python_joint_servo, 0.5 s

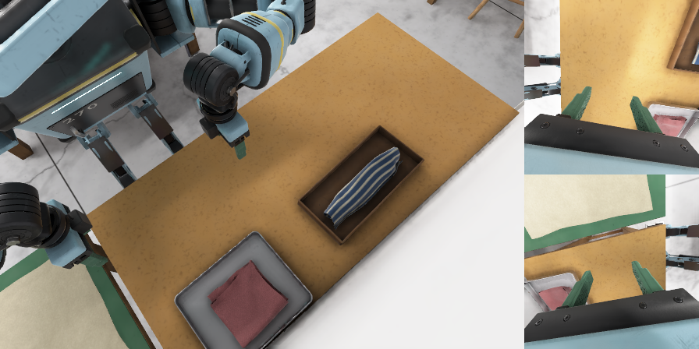R joints 131 42 -79 114 101 -102 -16, 455 -172 163, 3 0 -100, -100 0 -3, 70. L joints 130 45 -78 117 102 -103 -16, 443 188 163, 2 1 -100, 100 -1 2, 70. Torso joints 338. Base. Camera 782 44 796, -33 21 -92, 62 78 -4
right.servo_j([2.285, 0.726, -1.381, 1.991, 1.771, -1.782, -0.279])
right.gripper.move(0.070)
left.servo_j([2.277, 0.778, -1.365, 2.037, 1.786, -1.799, -0.285])
left.gripper.move(0.070)
torso.move(0.338)
base.move(0.000, 0.000, 0.000)

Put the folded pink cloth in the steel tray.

right.servo_j([2.310, 0.808, -1.357, 2.085, 1.855, -1.805, -0.250])
left.servo_j([2.349, 0.878, -1.395, 2.132, 1.884, -1.795, -0.277])
